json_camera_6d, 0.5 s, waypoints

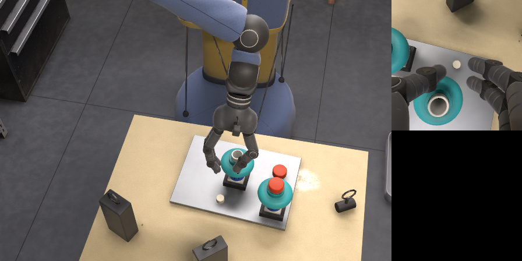R 83 89 1487, -12 87 47, -99 -15 2, 30, tips 0 -27 176, 15 25 178, -15 26 178. Base. Camera 1404, -5 -60 -80
{"arm": {"position": [0.083, 0.089, 1.487], "rotation": [-0.091, 0.464, -0.881, -0.989, -0.149, 0.024], "gripper": 0.030, "thumb": [0.000, -0.027, 0.176], "index": [0.015, 0.025, 0.178], "middle": [-0.015, 0.026, 0.178]}, "base": [0.000, 0.000, 0.000]}

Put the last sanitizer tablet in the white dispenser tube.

{"arm": {"position": [0.064, 0.167, 1.541], "rotation": [-0.479, 0.554, -0.681, -0.862, -0.445, 0.244], "gripper": 0.030, "thumb": [0.000, -0.027, 0.176], "index": [0.015, 0.025, 0.178], "middle": [-0.015, 0.026, 0.178]}, "base": [0.000, 0.000, 0.000]}
